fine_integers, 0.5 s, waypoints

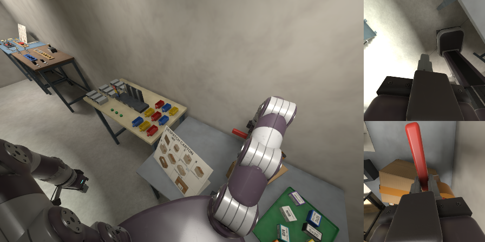R 392 -562 278, 0 0 -100, 64 -77 0, 22. L 328 362 286, 0 0 -100, -35 -94 0, 0. Base. Camera 17 -25 959, 66 -18 -73, -26 -97 0
39160,-56231,27751,-29540,-10597,-50,2163,32786,36191,28636,-30881,5539,-43,0,0,0,0

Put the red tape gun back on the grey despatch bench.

39190,-56292,27827,-29589,-10613,67,1197,32858,36167,28641,-30891,5537,-26,8,11690,6816,1869
